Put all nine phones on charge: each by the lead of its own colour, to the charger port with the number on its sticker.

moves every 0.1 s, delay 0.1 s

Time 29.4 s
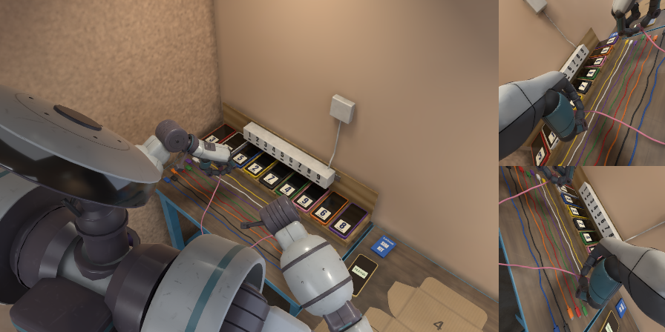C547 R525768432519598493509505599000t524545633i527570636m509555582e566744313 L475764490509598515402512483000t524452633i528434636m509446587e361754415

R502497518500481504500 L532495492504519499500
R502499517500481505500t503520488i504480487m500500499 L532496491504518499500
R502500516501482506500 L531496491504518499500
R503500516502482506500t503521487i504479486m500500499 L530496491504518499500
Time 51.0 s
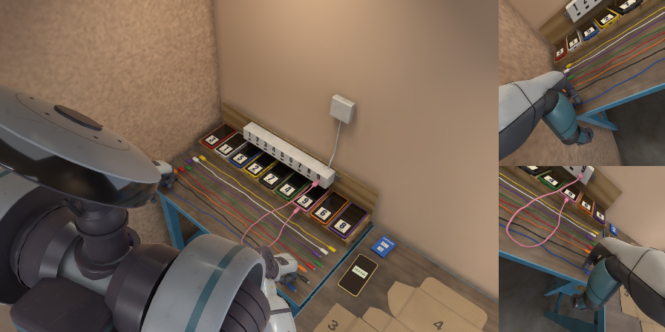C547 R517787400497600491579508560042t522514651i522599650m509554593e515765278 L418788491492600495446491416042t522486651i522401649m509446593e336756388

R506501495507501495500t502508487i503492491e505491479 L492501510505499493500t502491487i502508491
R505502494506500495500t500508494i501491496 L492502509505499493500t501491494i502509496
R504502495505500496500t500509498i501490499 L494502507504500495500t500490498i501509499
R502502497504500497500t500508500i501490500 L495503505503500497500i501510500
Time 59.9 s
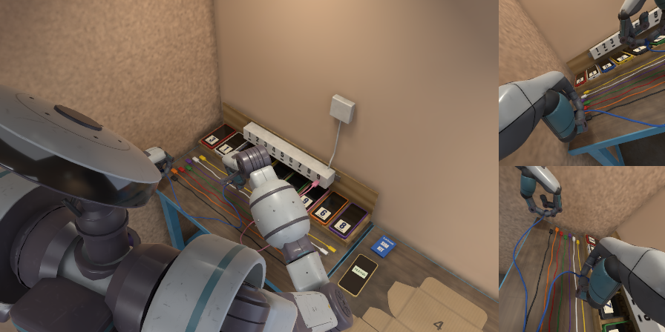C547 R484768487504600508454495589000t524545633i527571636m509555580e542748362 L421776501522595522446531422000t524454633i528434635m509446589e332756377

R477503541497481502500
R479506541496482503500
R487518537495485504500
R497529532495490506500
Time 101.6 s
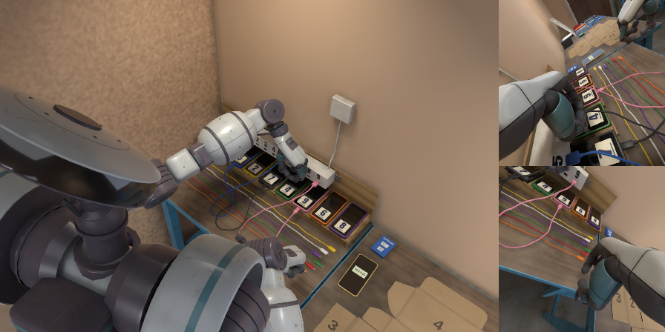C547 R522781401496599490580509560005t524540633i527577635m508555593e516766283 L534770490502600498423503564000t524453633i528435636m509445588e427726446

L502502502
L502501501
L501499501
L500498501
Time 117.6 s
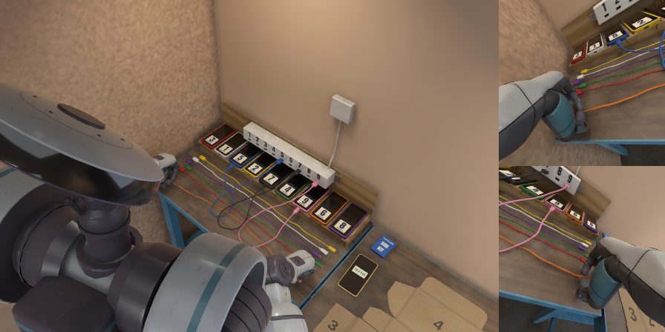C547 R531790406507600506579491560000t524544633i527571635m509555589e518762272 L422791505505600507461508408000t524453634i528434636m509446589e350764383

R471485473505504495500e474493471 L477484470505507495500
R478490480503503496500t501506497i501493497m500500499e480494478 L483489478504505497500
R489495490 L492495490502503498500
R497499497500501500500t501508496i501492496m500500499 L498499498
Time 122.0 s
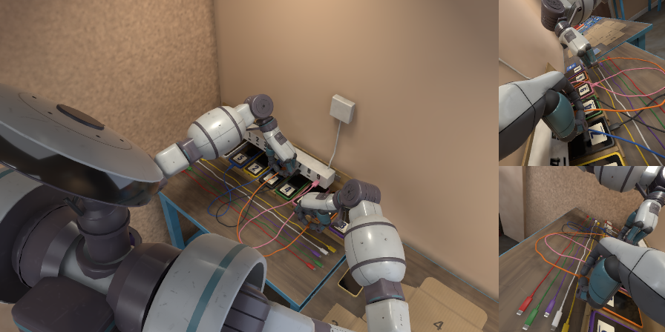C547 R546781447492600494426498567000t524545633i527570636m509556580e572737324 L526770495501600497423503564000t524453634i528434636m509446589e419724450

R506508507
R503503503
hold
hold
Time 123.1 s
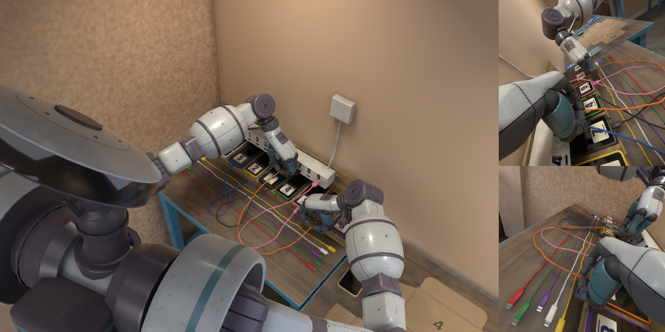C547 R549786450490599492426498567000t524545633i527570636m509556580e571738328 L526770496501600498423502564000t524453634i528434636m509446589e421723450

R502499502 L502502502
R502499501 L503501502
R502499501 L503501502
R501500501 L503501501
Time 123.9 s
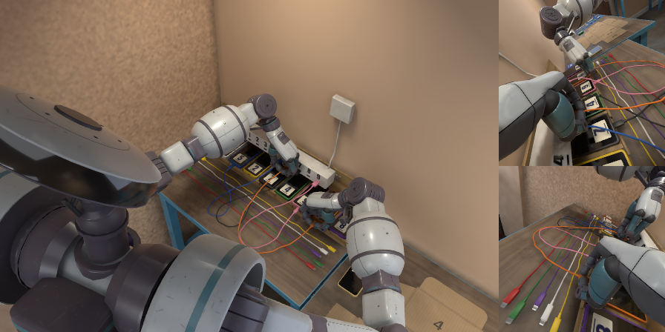C547 R550786452490599492426498567000t524545633i527570636m509556580e571738330 L527771497501600498423502564000t524453634i528434636m509446589e423722451

R503499500 L500498502
R504498499 L501500501
R503497500 L502501500
R502499501 L502502499
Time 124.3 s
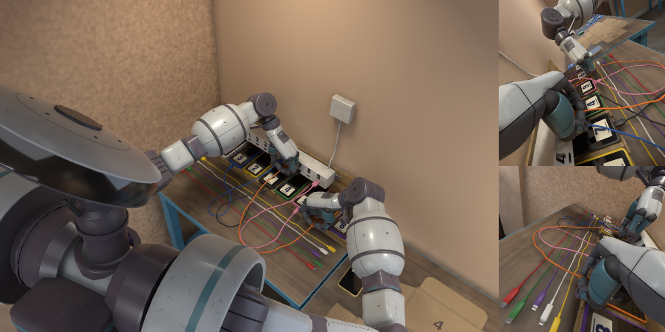C547 R551786452490599492426498567000t524545633i527570636m509556580e571738330 L527770498501600498423502564000t524453634i528434636m509446589e423722451

R502501503 L502503500
R502502504 L501502501
R502501505 L501500502m500500499
R504500505 L503499503500501499500
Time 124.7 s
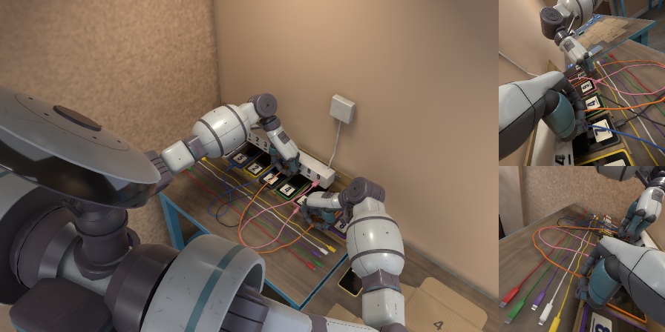C547 R551786452490599492426498567000t525545633i527570636m509556580e571738331 L528771498501600498423502564000t524453634i528435636m509446589e424722451

R506499506 L505500503500504499500
R507499507 L506501503500506499500
R508499507 L506501502500507499500t500496498
L505502502500505500500
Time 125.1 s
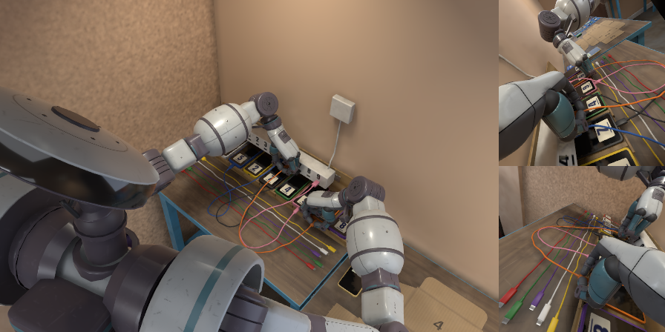C547 R551786453490599492426498567000t526545634i527570636m509556580e571738332 L529770498502600498426503567000t525454634i528435636m509446588e426720451

hold
hold
L505501503
L507501505500501500500
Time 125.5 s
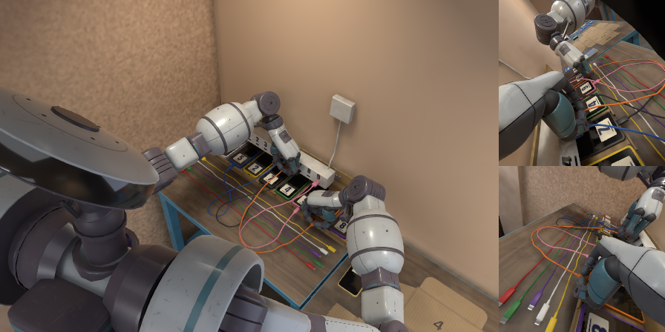C547 R551786453490599492426498567000t528545634i527570636m509556580e571738332 L529770498502600498429503570000t526454634i528435635m509446588e427719451

L508501506500502500500
L509501507500502500500
hold
Li500504498
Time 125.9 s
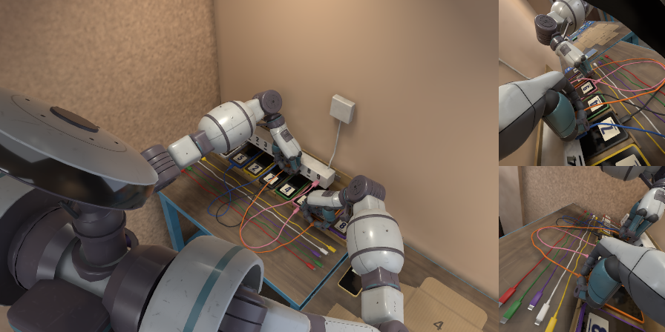C547 R551786453490599492426498567000t528545634i527570636m509556580e571738332 L531770499503600498431503572000t528454633i528434636m509446588e430716452

Lt497495497i500505497
Lt497494497i501506497
hold
L505502505
Rt500518490i504483490m500500499 Lt497493497i501507496m500500499
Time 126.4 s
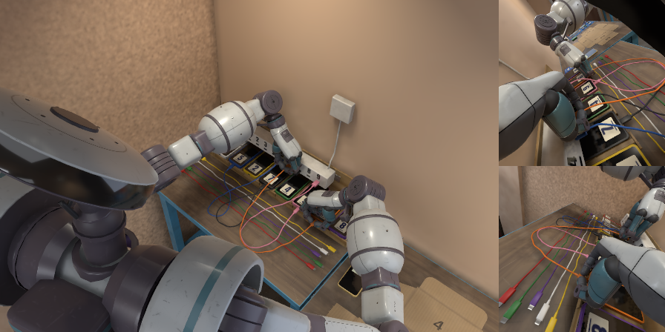C547 R551786453490599492426498567000t528545634i527570636m509556580e571738332 L531770499503600498431503572000t528453633i528435636m509446588e430716452

R503500502t500506497i501494497 L502501502t497496498i500503497m499500500
R500500500t500499500i500501500m500500501 L499501499t496502499i499495499m500500503
R499501500m500500501 Lt497506500i499490499m500501504
R499498499t500499500i500501500 L499499499t497507500i499489500m500500503
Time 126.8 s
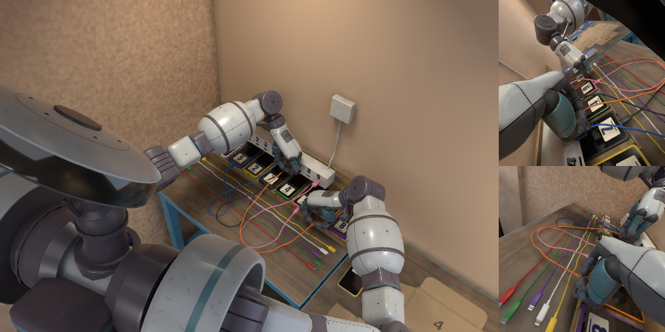C547 R551786453490599492426498567000t528544634i527570636m509556579e571738332 L531770499503600499431503572000t527454632i528432635m509446590e429717452

R498487496500501500500t500498500i500502500 L497488497500499500500t497507501i499494501m500499502
R496477493500503500500t500496500i499503500 L493478494501498498500
R492477487500509500500t499496500i499506500m500499504 L487480490503493495500t500501500
R488486481500515501500t498498500i500504500m500500507 L481490485505489491500t501499500m500500501
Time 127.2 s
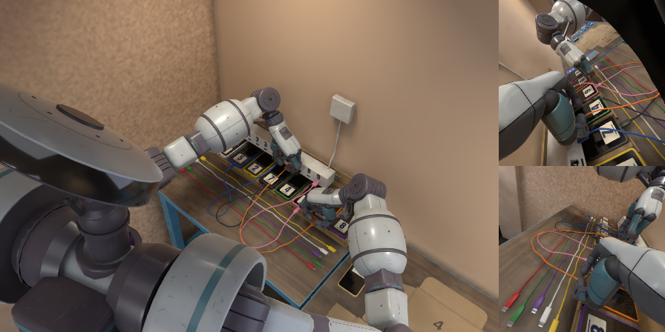C547 R550780452490599493428498570003t527541634i527573636m509556580e572737330 L529764497505600500429503570006t523461633i526424636m509446592e425719452

R488492477501519501500t498499499m500500507 L478499481506486489500
R488493478502520501500t498500499m500500507 L479498481506485488500
R489494478501520501500m500499506e493506460 L480500481506486488500
R489496478501519501500t499500500i500500499 L480502482506486489500
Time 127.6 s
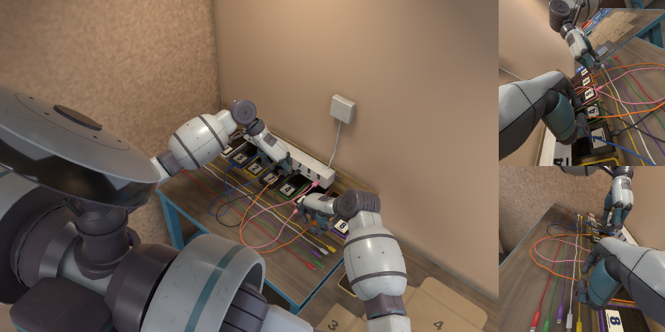C547 R544776442487599497450496587005t525540633i527576636m509555589e573738314 L521762490519598511417510555005t524460633i526424636m509446593e403735444

R489496479501519500500m500500502 L480502483506485489500
R488496479501519500500m500500501 L479502482506485488500
R488496478501520501500 L477502483505485488500
R488496478501520501500 L475502485505485489500e463527454
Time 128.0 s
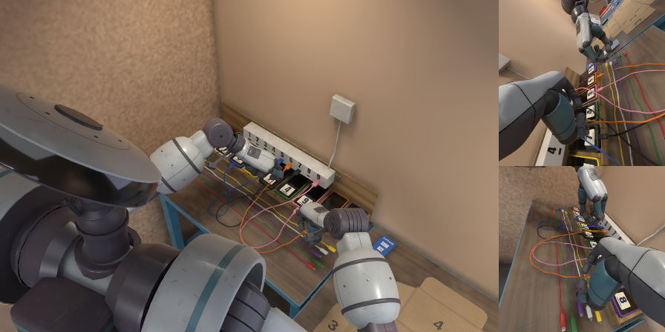C547 R539774434486599503476494597005t524540633i527576635m509554592e568741298 L513763483530592525409520537005t524460633i526424636m509446593e385749430

R488496478500519500500 L472502487504485489500e466525451
R488497478500519500500 L469503489503484489500
R488497479500519500500 L465504493501483490500
R487497479500519500500e462520478 L460504497499483491500
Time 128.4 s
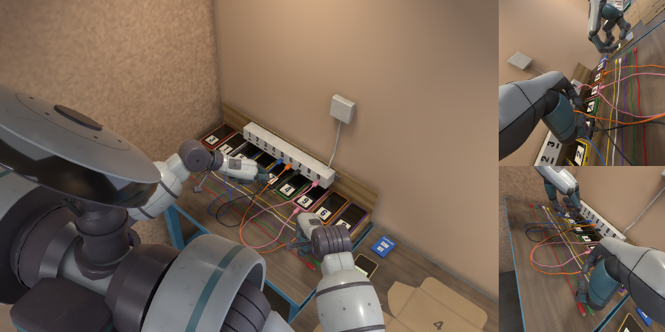C547 R534772425486599509505492600005t524540633i527576635m509554592e559745284 L501763479537585536407534517005t524460633i526424636m509446593e370759411

R488497479500520499500 L455504503496483491500
R489498479499520499500 L452506507494483492500e474508456
R490500480498519499500 L450506509493484492500e478506458
R491502481497519499500 L450505510493484492500e481505458
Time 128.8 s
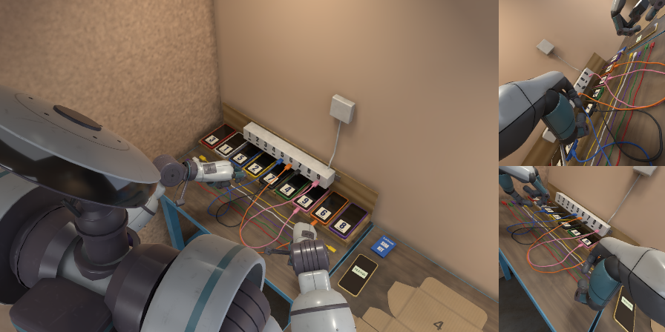C547 R529771416489599513534491594005t524540633i527576635m509554592e543753275 L481764481539583540411545491005t524460633i526424636m509446593e357764391

R492505483495519498500 L450505510493483492500e484504459
R494507484494519498500 L450505509493483493500e488503460
R497510487492518498500 L450506510493483494500e492503462
R500513489490517499500 L451505511492483495500e498503467
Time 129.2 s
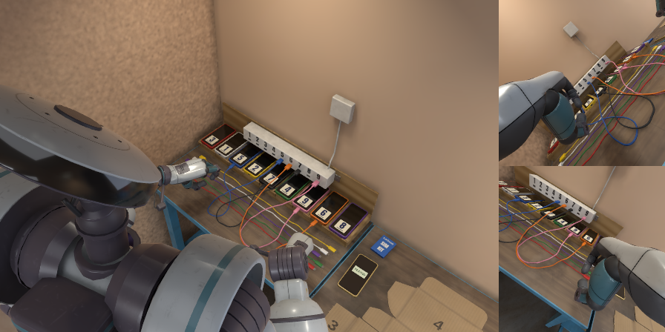C547 R527772408493599510558496581005t524540633i527576635m509554592e526760273 L460766485539583540422553466005t524460633i526424636m509446593e350765374

R502517492488516499500 L454509514490484498500e505504476
R504518494487514498500 L458510516489485502500e510504489
R504516496488511498500 L464511518487487506500e513504503
R503513497490509499500 L469512519486488509500
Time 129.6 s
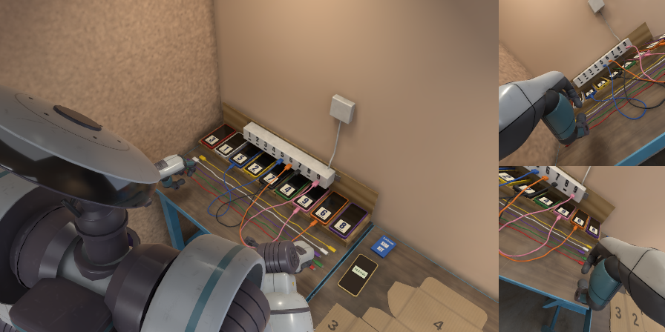C547 R528779404496600497575505566005t524540633i527576635m509554592e516765279 L440770490532588535433547442005t524460633i526424636m509446593e350766365

R502507499494505500500 L474511520486490511500
L478511519486491512500
L480510519486492512500
L481511519486493513500
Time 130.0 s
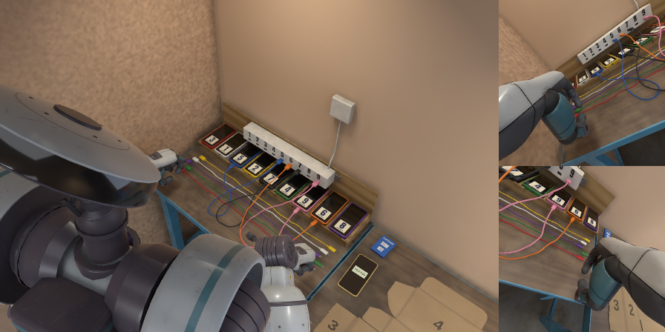C547 R529781403496599490579509560005t524540633i527576635m509554592e514767285 L429775498515597519437524426005t524460633i526424636m509446593e354766374

L481511519487493513500
L482511519487493512500e508494536
L485509516489494510500
L489506511491496508500
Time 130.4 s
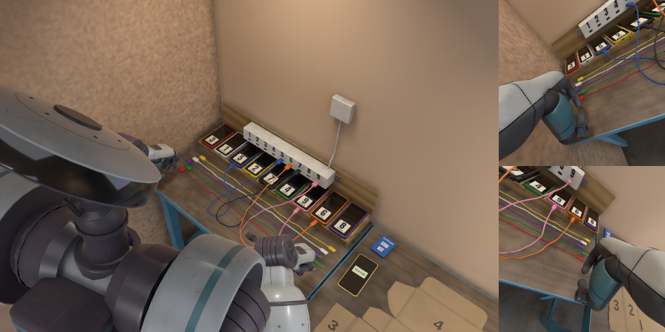C547 R529781403496599490579509560005t524540633i527576635m509554592e514767285 L420781505497600500443498418005t524460633i526424636m509446593e356764389

L494503506495498505500
L498501502
hold
hold
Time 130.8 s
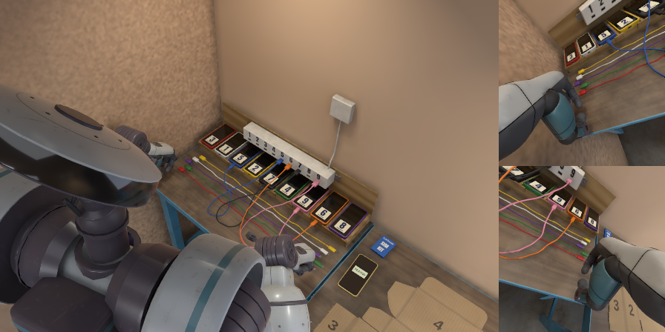C547 R529781403496599490579509560005t524540633i527576635m509554592e514767285 L418782507491599493446489417005t524460633i526424636m509446593e357762396

hold
hold
R501500506t500496500i499504500 L506500501t500503500i500496500
R503500512t500493500i499507500 L512500502t500507500i499493500
R505501518t500490501i499510500 L519501504t500510502i499490500
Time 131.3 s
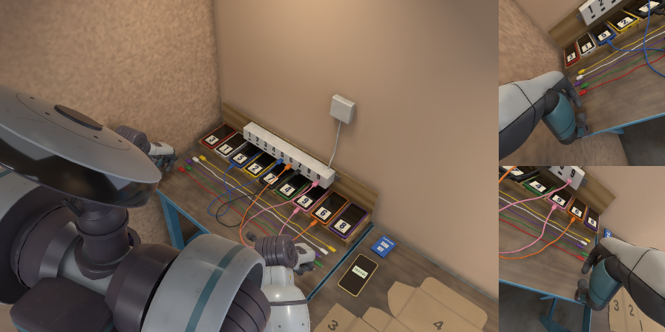C547 R529781404496599490579509560006t524539633i527577635m509554592e514767286 L419782507491599494446490417006t524461633i526423636m509446593e358762396

R506501522t500489501i499511500 L524501505t500511502i499490500
R506501525t499489502i498511502 L527501505t499511502i498490502
R506503524t498489508i497510508 L526502505t498511506i497490507
R504508518t496489513i497507511 L520508504t497511512i497489512
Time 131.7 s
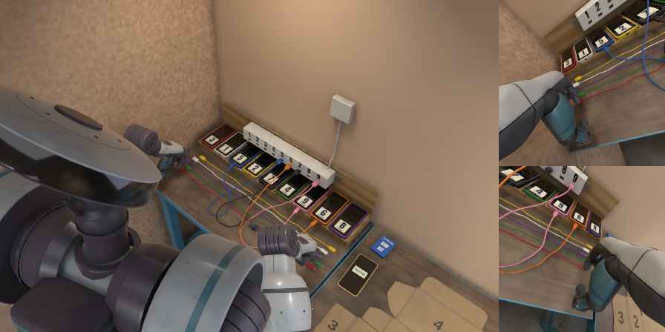C547 R532781413496599490579510560026t524526634i525591636m509554593e515769295 L428782509491599493446489417025t524474635i525410636m509446593e364763400

R502513510t498491515i498509515 L512514502t498509514i498493514
R501514503t500494510 L506514500t499506511
R500511500t501497505 L501511500i500498505
R500508500i500500501 L500508500
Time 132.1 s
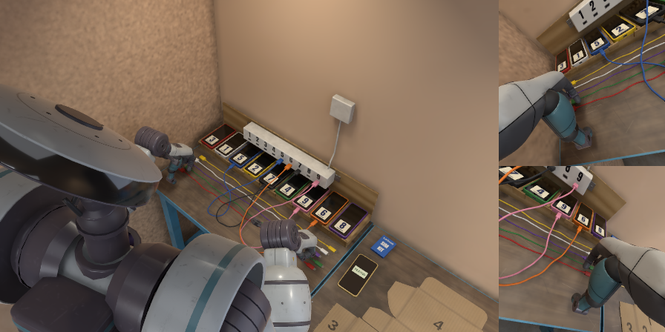C547 R533786418496599489579510560045t521513651i521603653m509554593e515770299 L434787510491599493445489417044t521486650i522399652m509446593e368763401

R498506499 L499507499
R491504492 L494504490t500501500
R482503483e493499481 L488502480
R476503476 L484500473
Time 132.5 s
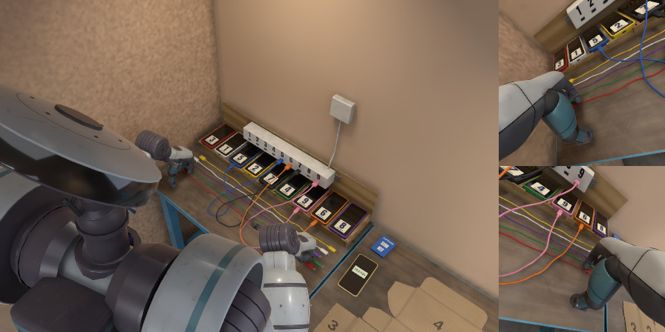C547 R532788417496599490579509560047t522513652i521605653m509554593e513769296 L433789508491599494445490417045t521487653i522396654m509446593e367764398

R475503475i500497500 L483500472
R476503477i501496500 L484500474e486504475
R479503481 L487500478
R487502488i501495500 L493500487
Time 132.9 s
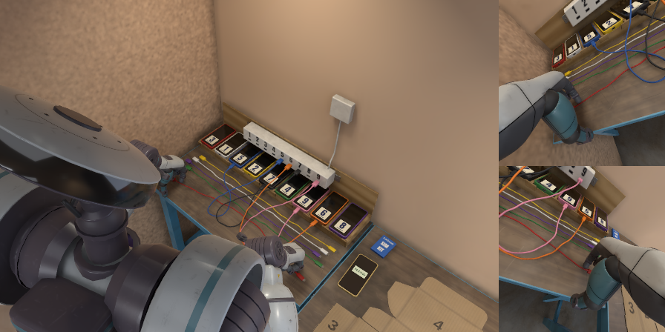C547 R522788408497600491579508560047t522513652i521606653m509554593e509769286 L426789497491599494446490417046t521488653i522397654m509446593e360766387

R496501496 L499499497
R509495507 L506494510
R522488515 L512487522
R535484521i500501500e523501528 L519483534
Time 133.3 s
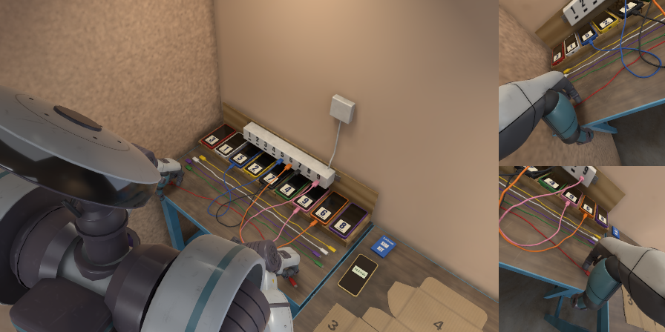C547 R520788406496599491579509560045t522512652i522601653m509554593e508769285 L425789495491599494446490417046t521488653i522397654m509446593e359766386

R543485522i500502500e528499528 L522486540
R541488519 L520488536
R531491514 L515491526
R516494507 L508495513
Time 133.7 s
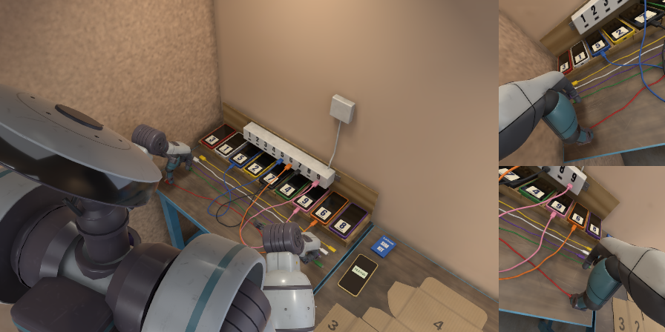C547 R537782415496599490579510560046t522512652i522603653m509554593e517769297 L434782510491599493445489417046t521488653i522397654m509446593e368763402

R504497502 L501497504
L499499500
hold
hold
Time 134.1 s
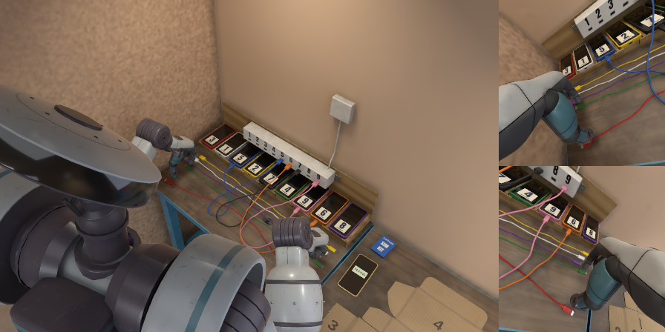C547 R540780416496599490579510560046t522512652i522603653m509554593e520768299 L436781513491599493445489417046t521488653i522397654m509446593e370762406

hold
hold
R493501510 L505505501499499501500
R487504520499500502500 L510510503497499502500
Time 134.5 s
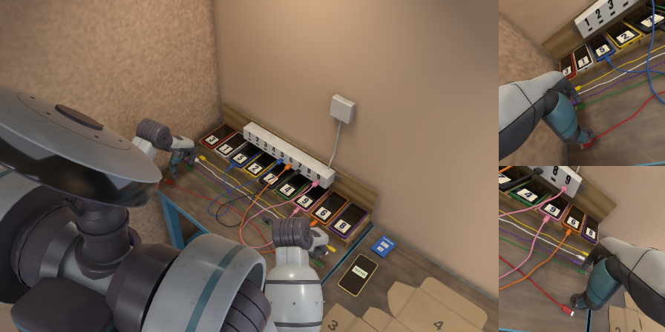C547 R541780417496599490579509560046t522512652i522603653m509554593e520768299 L436781514491599494445490417046t521488653i522397654m509446593e370762406

R487512521498500502500 L509516504
R492519516 L504518503
R495519508499500501500 L501516499
R497513500 L498508498
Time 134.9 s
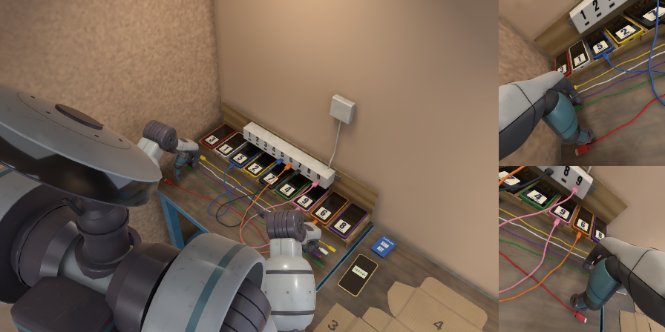C547 R536785424494599488579512560046t522512652i522603653m509554593e517770307 L439787515489599490446486417046t521488653i522397654m509446593e373762407

R493507493 L491503495
R487503488 L484502491
R483503485e493500483 L480501488
R483503485e494500485 L481501489
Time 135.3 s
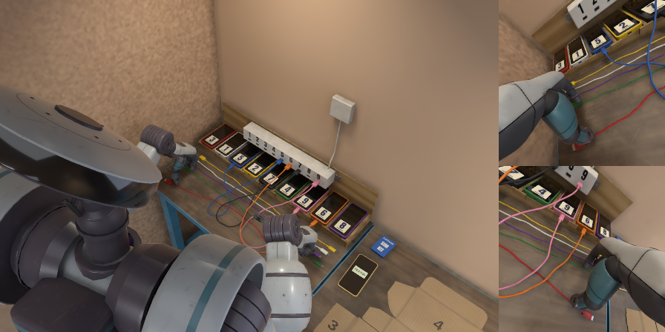C547 R533788423494599488579512560047t522512652i522605653m509554593e514770304 L436789513489599491446487417046t521488653i522397654m509446593e370762404

R489503491i500498501 L488501494
R496503496i500498501
Ri500496501
Li499500499
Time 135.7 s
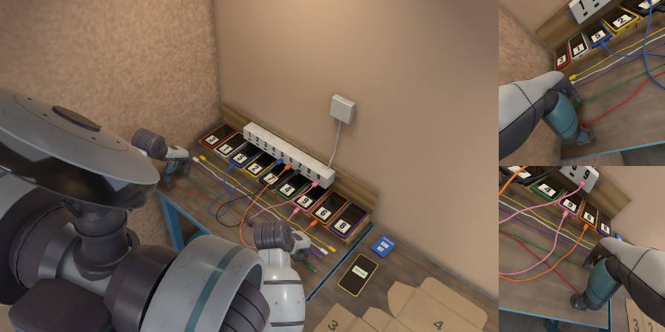C547 R528788419494599489579511560047t522512652i521606654m509554593e512770300 L430789509489599491446487417046t521488653i522397654m509446593e366763400

R500502499t500500499i500495497 L500500500t500500499i499501497
R501498499500500500500t500504494i501493491 L500495501500500500500t501496493i501504491
R504493499501501499500t501508486i502492486 L501491503501500498500t502492486i502507487
R509492496504501497500t502510483i503493485 L500492504504500496500t502490482i503508485
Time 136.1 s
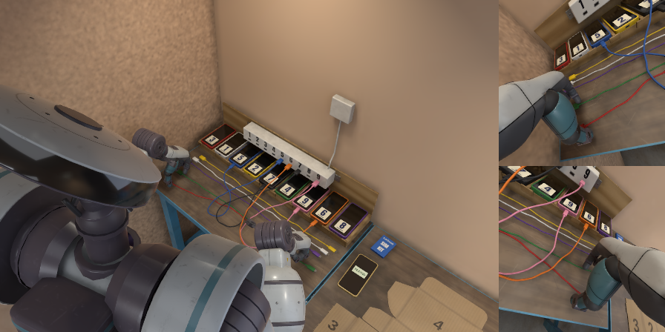C547 R528788419495599489579511560042t522514651i522599650m509554593e512770299 L430789510489599491446487417042t522486651i522400650m509446593e366763400

R512498491506501496500t502508487i503492490 L498498503506500494500t501491488i502508491
R512502488507500494500t501508494i502491496 L496502502506499493500t501491494i502509496
R511502489508500494500t500509498i501490499 L496502503506499493500t500490498i501510499
R510502492506500495500t500508499i501490500 L496503503506500494500i501505500
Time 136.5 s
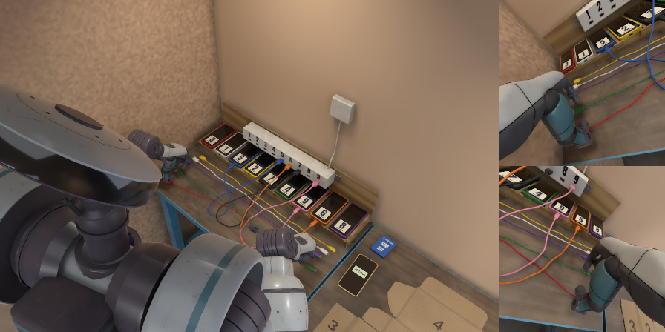C547 R533786416500600497580502560025t524526634i525588635m509554593e514769292 L430787512497600498446497416024t524473634i525411635m509446593e364764397

R507503494504501497500t500505500i500495500 L497503502504500496500i501505500
R504501497503501498500t500505500i500495500 L499501501502500498500t501500500i500504500
R501501499501500499500t500502500i500499500 L500501500t501500500
Rt500501498i501494498m500500499 Lt500498500
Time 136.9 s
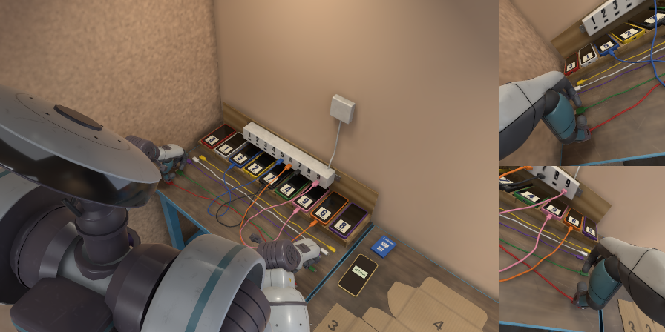C547 R536787414505600504580494559012t524535633i526579635m509554593e514767284 L429788513503600504446505416013t524466633i526419635m509446593e363765393

Rt500498500i500499500m500500501 Lt500496500
Rt500501501m500500501 Lt500498499i501503499m500500499
Rt500503501 Lt499500500i500500501m499500500
Rt500504500 Lt499500500i500501500
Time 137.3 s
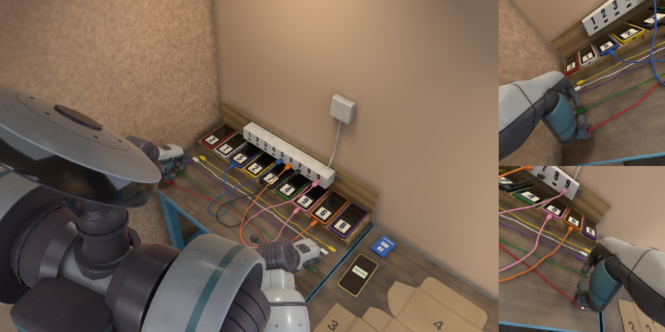C547 R536787414506600504580493559010t524535633i526577635m509554593e514767284 L429788513503600504446505416009t524464633i526421635m509446593e363765392

Rt501507497i501493497m500500498 Lt500499501i500499501
Rt500501500i500500501m499500500 Li500499500
Rt500502500i500498500m500500499 Lm501500500
R501501500t499498501i499503501m500500501 L501501501
